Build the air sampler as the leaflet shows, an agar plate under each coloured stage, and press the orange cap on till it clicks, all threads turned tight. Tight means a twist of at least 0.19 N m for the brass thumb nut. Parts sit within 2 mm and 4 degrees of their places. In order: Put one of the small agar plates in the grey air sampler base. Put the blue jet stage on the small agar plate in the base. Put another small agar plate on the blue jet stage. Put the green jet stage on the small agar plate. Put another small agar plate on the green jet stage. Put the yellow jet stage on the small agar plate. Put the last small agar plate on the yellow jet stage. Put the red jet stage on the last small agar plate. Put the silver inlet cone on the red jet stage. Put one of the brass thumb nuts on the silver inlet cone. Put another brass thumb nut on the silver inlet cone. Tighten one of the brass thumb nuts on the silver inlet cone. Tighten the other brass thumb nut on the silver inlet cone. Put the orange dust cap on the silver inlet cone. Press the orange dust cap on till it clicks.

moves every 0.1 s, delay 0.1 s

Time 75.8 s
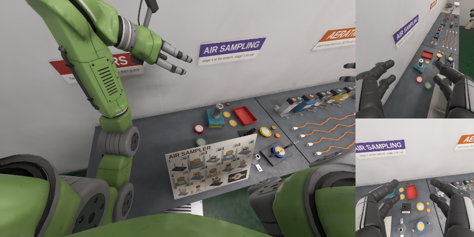C555 R640550329491558581599500511066t518459647i518541647m482541646r482458646e599572259 L497547340566557549560500420086t518551647i518449647m482449647r482551647e454584286

L516538493501503499500
L518545492501504498500
L519549491501505498500
L519550491501506498500
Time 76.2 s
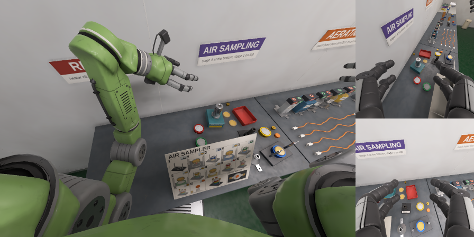C555 R640550329491558581599500511066t518459647i518541647m482541646r482458646e599572259 L504563338569555547557500418086t518551647i518449647m482449647r482551647e456601283

L520551491501506497500
L520551492501506497500e499539469
L519551492501507497500
L519551492502507497500
